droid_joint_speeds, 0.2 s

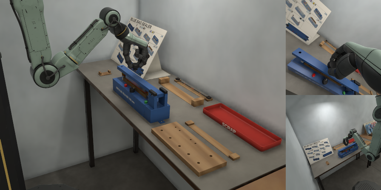R joints 7 -2 134 1 -94 -2, 508 -31 182, 1 -1 -100, 100 -9 1, 27, tips 20 34 148, 31 80 150, 8 79 149, -14 52 67. Torso joints 686. Base. Camera -225 -1154 671, 51 74 -43, 83 -56 2

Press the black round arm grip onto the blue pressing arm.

[-0.78, 0.00, -0.02, -0.48, 0.00, 0.59, 0.90, 0.000, 0.000, 0.000, 0.000, 0.000, 0.000, 0.000, 0.000, 0.000, 0.000, 0.000, 0.000, 0.000, 0.000, 0.000, 0.00]
